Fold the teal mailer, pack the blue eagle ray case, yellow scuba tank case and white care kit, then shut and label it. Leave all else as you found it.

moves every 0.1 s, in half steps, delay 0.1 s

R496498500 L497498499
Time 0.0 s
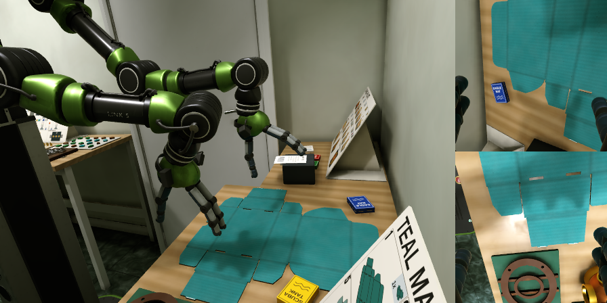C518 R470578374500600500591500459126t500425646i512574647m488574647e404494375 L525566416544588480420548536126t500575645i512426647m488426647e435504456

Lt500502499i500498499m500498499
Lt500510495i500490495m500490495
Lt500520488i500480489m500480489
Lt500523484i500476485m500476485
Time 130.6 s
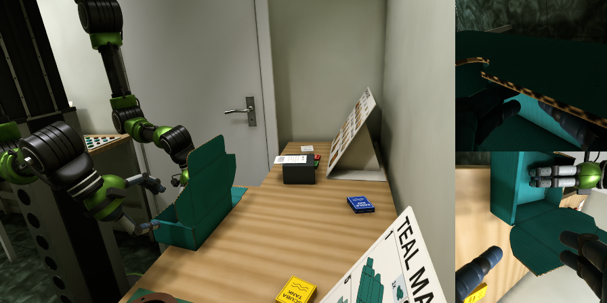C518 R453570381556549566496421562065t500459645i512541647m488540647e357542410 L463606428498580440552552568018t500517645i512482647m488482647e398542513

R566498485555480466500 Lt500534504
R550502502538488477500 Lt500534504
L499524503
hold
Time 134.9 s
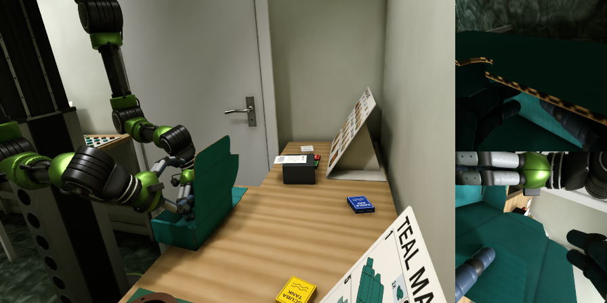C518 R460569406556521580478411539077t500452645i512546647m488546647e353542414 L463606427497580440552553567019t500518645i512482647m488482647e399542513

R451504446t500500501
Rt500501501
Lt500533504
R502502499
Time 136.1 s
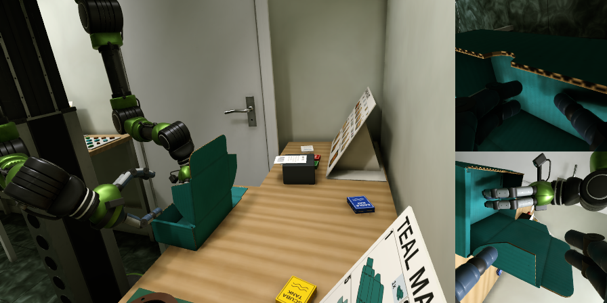C518 R446570397555526579485410540072t500455646i512544647m488543647e349542417 L462602427497580441551552568040t500539649i512482647m488482647e398542513

R525534597466508526500t500508500i500491500m500491500 L497406508496500500500t500508498i500497500m500497500
R534534597465510524500t500505500i500495500m500495500 L499408534488498508500t500506497i500500499m500500499
R540534592464510522500t500508500i500492500m500492500 L501424566480498514500t500505497i500492500m500493500
R546536584464510518500t500505500i500495500m500495500 L504442594472498520500t500495498i500493500
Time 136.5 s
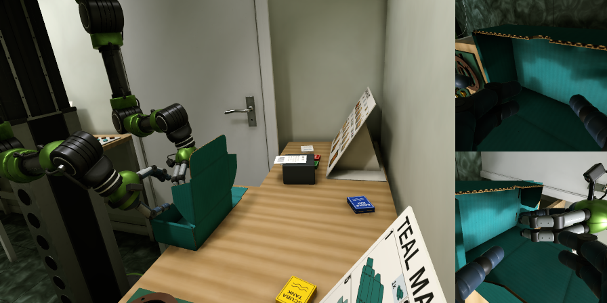C518 R450577413553549569501418557057t500462646i512536647m488536647e343541420 L462587430496578438550556566054t500552647i512481646m488481646e397542515

R548540579464510518500t500508500i500492500m500492500 L502454608468498525500t500491499i500490500m500490500
R544552567466510517500t500502500i500499500m500499500 L502466613464498527500t500489500i500493500m500493500
R539562552466510517500t500505499i500496499m500496499 L499480612461496526500t500488500i500491500m500491500
R530578525468510516500t500507500i500493500m500493500 L496498605460496524500t500499500i500496500m500496500
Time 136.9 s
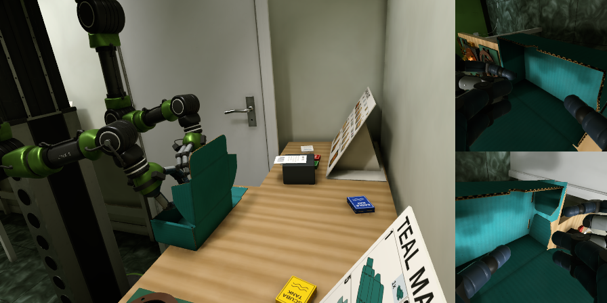C518 R458585425550568554513433573044t500469646i512530647m488530647e346542416 L463579448486563424540574554055t500543646i512471647m488471646e388542521

R521588503469510515500t500504500i500498500m500498500 L489518597460494524500t500501500i500499500m500499500
R511590490478508511500t500504499i500497499m500497499 L487538587460494522500t500502500i500499500m500499500
R505582488487504506500t500503500i500497500m500497500 L482552578457492521500i500495500m500495500
R498566492t500505500i500495500m500496500 L481564570456490519500t500503500i500489500m500489500
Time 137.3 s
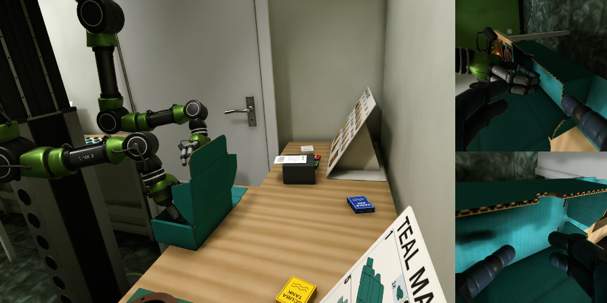C518 R462600426547579539522447582034t500475645i512526646m488526646e353542415 L461582464482541410526590535057t500541646i512467647m488468646e381541519

R497546495m500496501 L480572563457486517500t500501500i500493500m500492500
R496526497t500504500i500495500m500496500 L486576554458484514500t500507500i500489500m500489500
Ri500496500m500495500 L494578543457482512500t500503500i500495500m500495500
Rt500498501i500498499m500498499 L513574531457480508500t500509500i500490500m500490500
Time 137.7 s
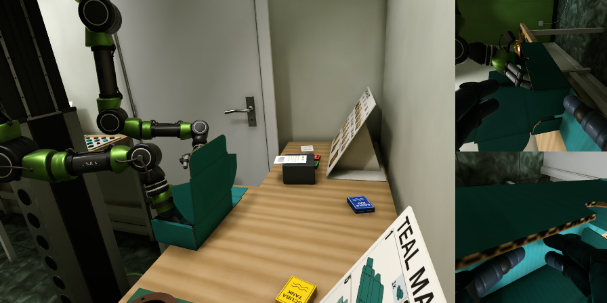C518 R462607425547580538522448582018t500486643i512521646m488521647e355542415 L458594474486514402515598512072t500545646i512456647m488456647e382541515

Rt500501501i500495499m500495499 L528566520460480504500
Rt500493503i500499500m500499500 L526544512472486502500
R495506504501500502500t500491504 L513522505
R495504504t500487505i500501501 L503506501
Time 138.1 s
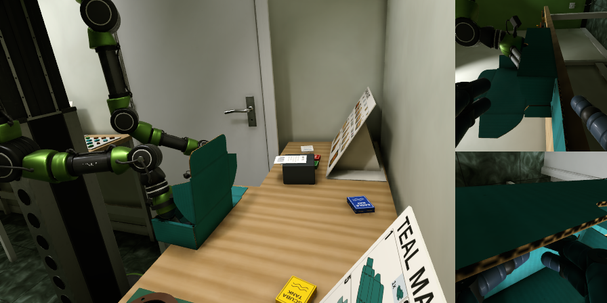C518 R463607425547580538523448582011t500490642i512517646m488518646e355542415 L463603478496491400512599491087t500552646i512449647m488449647e393542516

Rt500486505
Rt500485505
Rt500484505
Rt500483505
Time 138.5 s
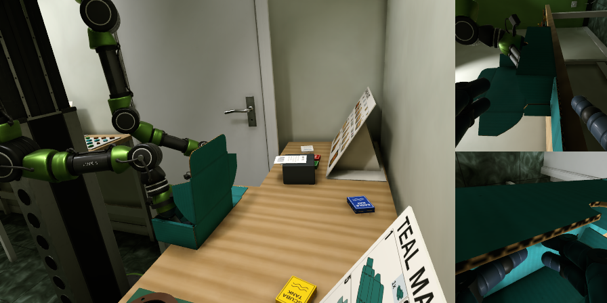C518 R463607425547580538523448582014t500487643i512518647m488518646e355542415 L463604478496491400512599490087t500553646i512449647m488448647e395542516

Rt500482505 L499502498
Rt500481505
Rt500480505
Rt500479505
Rt500478505
Rt500477505
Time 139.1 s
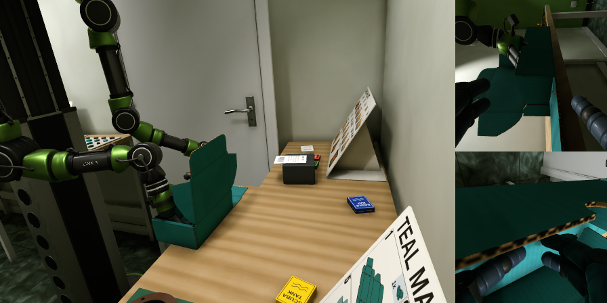C518 R463606425547580538523448582016t500486644i512518647m488518646e355542415 L463604478496491400512599491087t500553646i512449647m488448647e395542516

Rt500477505
R495516498t500476505
R495518498t500475505
R495520498
Rt500474505
Rt500473505
Rt500472505
Rt500471505
Rt500470505
R496522495t500469505 L509502491
Rt500468505 L522504480499500498500
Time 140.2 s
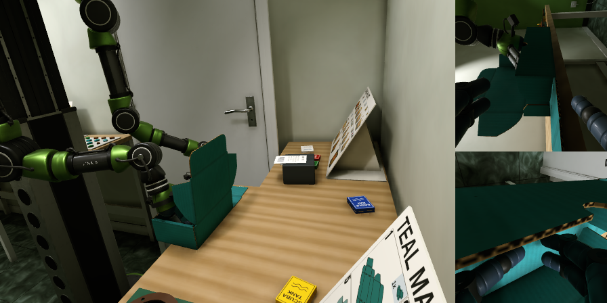C518 R463606426547580538522448582016t500485644i512518647m488518646e355542415 L462604478496491400512599491087t500553646i512449647m488448647e395542516

Rt500467505 L532506471
L537506466
Rt500466504 L533494473499498498500
Rt500465504 L522474485497498499500
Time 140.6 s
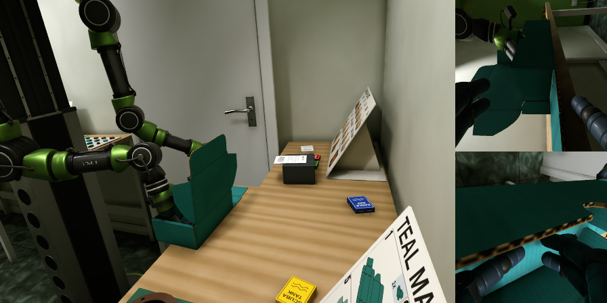C518 R463606426547580538522448582016t500485644i512518647m488518646e355542415 L468605473496490401513599490087t500553646i512449647m488448647e399542517

Rt500464504 L512456492494502496500
L511448495490508494500
Rt500464504 L519450489488516493500
L531458478488522495500
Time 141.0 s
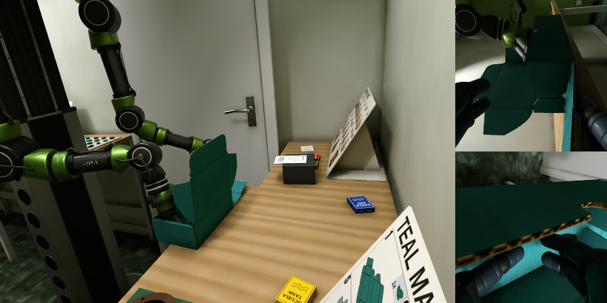C518 R463606426547580538522448582017t500484644i512518647m488518646e355542415 L470598472494486401515598486089t500555645i512449647m488448647e399542517

L540466469491526495500
L547472464491526495500t500497500
L543476461493526495500
L534476461495528494500t500496500
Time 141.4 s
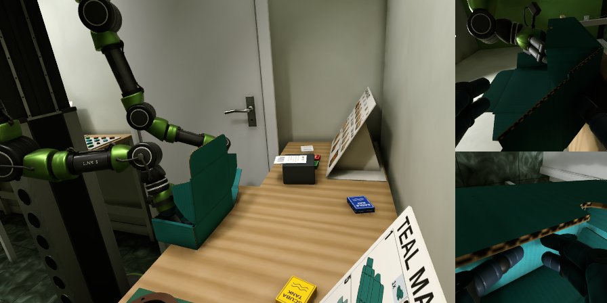C518 R463606426547580538522448582017t500484644i512518647m488518646e355542415 L476592468479481404515596478089t500555645i512449647m488448647e410541518

L519478457498530492500
L502478454499534489500
L492484457504532489500t500496501i500501500m500502500
R494522496 L489494463506524490500t500493501i500505500m500505500
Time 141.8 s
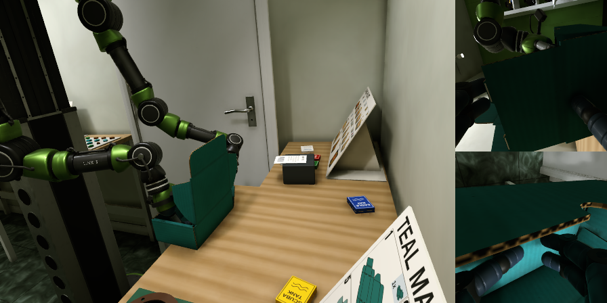C518 R463606426547580538522448582017t500484644i512518647m488518646e355542415 L478588461461481410515595474087t500553645i512449647m488448647e423538517

L491504473512512492500t500489500i500508500m500508500
L494512478514502493500t500487500i500510500m500509500
L495516485516498492500t500490499i500508500m500508500
L496518487516496492500t500489499i500510500m500510500
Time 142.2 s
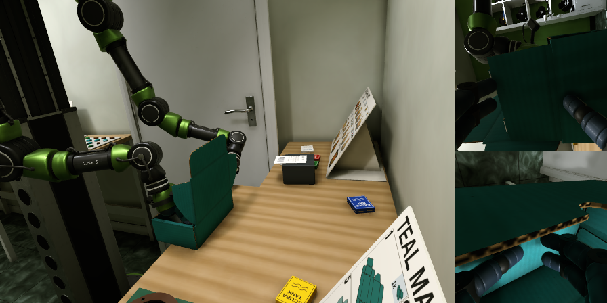C518 R463606426547580538522448582018t500483644i512518647m488518646e355542415 L477589457454490412518596479068t500542645i512457647m488457647e424537515

L497516488520494490500t500492499i500508499m500509499
L496510487527492487500t500503501i500501500m500501500
L495504485536490482500t500509501i500496500m500496500
L492498484543488479500t500510501
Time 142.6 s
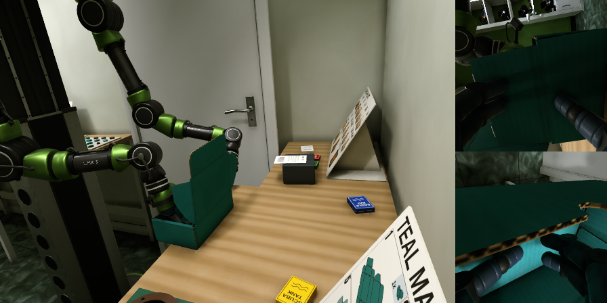C518 R463606426547580538522448582018t500483644i512518647m488518646e355542415 L476592455457508410527596496058t500538645i512463646m488463646e416540514

L491496482547486477500t500507500i500496500
L490496480548484476500t500501500i500497500
L492498479548484476500t500499500i500497500
L491500478548484476500t500498500i500497501
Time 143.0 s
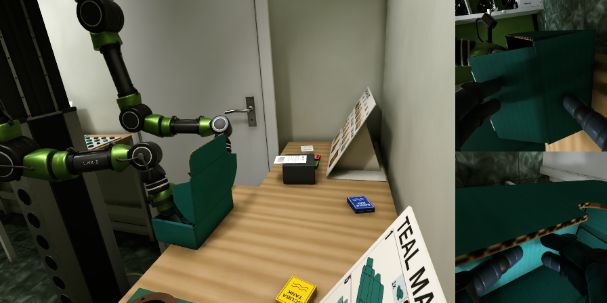C518 R463606426547580538522448582018t500483644i512518647m488518646e355542415 L475592453466535412538590521066t500543645i512460646m488460646e406541515

R495524494 L493504477548484476500i500501500m500501500
L493508477550486475500t500495500i500505500m500504500
L496510478550486475500t500492499i500509499m500507499
L497514479551486477500t500489498i500511499m500509499
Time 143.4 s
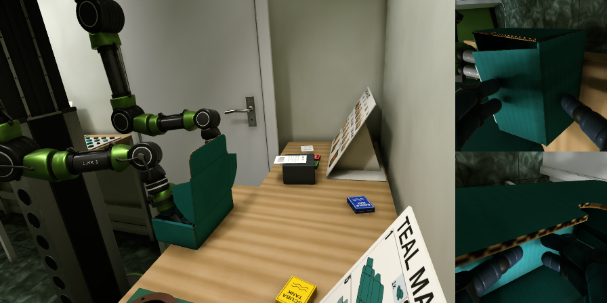C518 R463606426547580538522448582018t500483644i512518647m488518646e355542415 L474593450481562424546574549062t500540645i512460646m488462646e398542516

L499518480552486479500t500492499m500507500
L501522484552486479500t500493499i500509500m500506500
L502518486543488483500t500505502i500500501m500497501
Lt500507502i500498501m500495501
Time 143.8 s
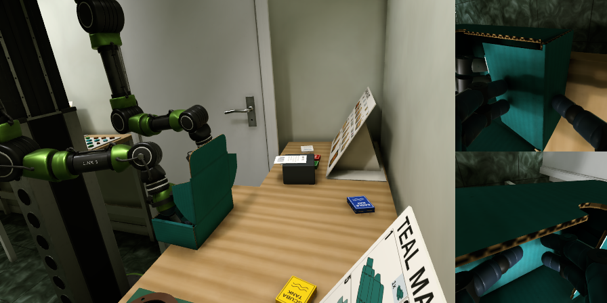C518 R463606426547580538522448582018t500483644i512518647m488518646e355542415 L474596448496584446549549572044t500530644i512468646m488470646e397542515

Lt500508502i500496501
Lt500502500
hold
hold
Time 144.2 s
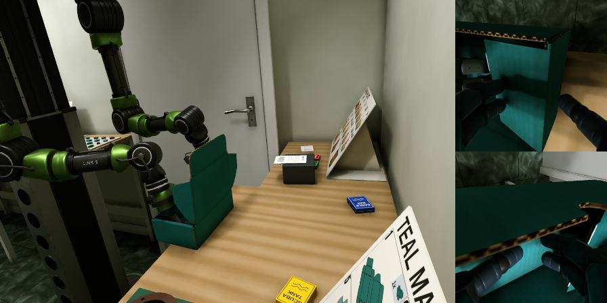C518 R463606426547580538522448582018t500483644i512518647m488518646e355542415 L474597448499588452549542576056t500537646i512464647m488465647e398542514

L503510496513498496500t500499500m500501500
L505516496525494492500t500496499i500504499m500503499
L505518496530494490500t500494499i500505499m500505499
L507516496529494490500
L507516501523496493500
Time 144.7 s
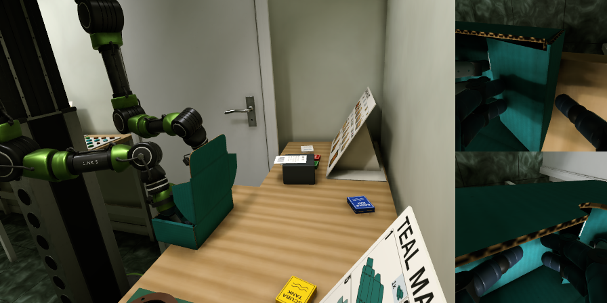C518 R463606426547580538522448582018t500483644i512518647m488518646e355542415 L474599448503592461548532581050t500534645i512465646m488468646e400542512

L507516501521496497500
L505518502517496498500t500497500i500506500m500503500
L505522502517496498500t500497500
L504530500518496496500t500497500i500506500m500504500
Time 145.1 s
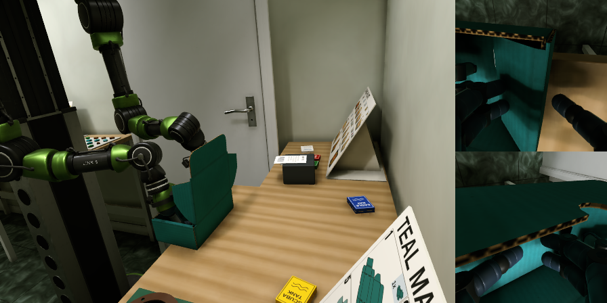C518 R463606426547580538522448582018t500483644i512518647m488518646e355542415 L475601449507596473547520586045t500531645i512467646m488470646e403541509

L503534496520496495500t500497500i500505500m500504500
L500528496515498495500t500497500i500505500m500504500
L501516497t500497500i500505500m500504500
Lt500496499i500505499m500505499
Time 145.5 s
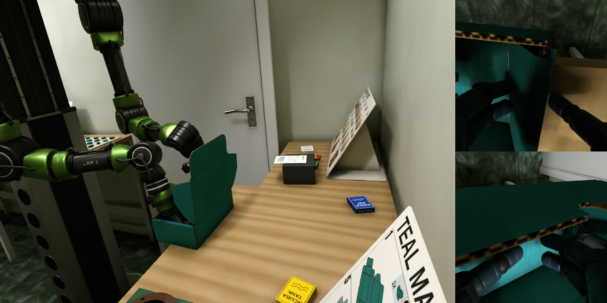C518 R463606426547580538522448582018t500483644i512518647m488518646e355542415 L476606449510598484546510588037t500527645i512472646m488473646e405541506

Lt500495499i500506499m500506499
Lt500494499i500506499m500506499
Lt500495499i500506499m500506499
Lt500495499i500507499m500507499
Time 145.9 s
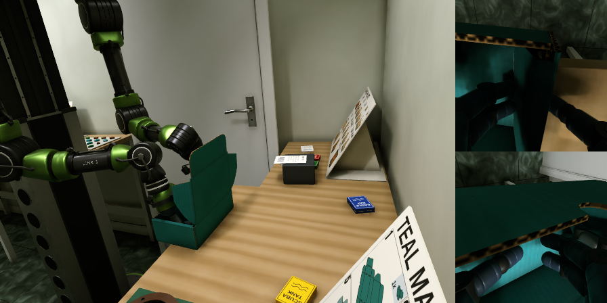C518 R463606426547580538522448582018t500483644i512518647m488518646e355542415 L476607449511598485546509588028t500521644i512476646m488477645e405541505

L504502500503500501500t500494499i500507499m500508499
L504504500504500500500t500493498i500508498m500508498
Lt500492498i500509498m500509498
L503504501t500492497i500510498m500510498
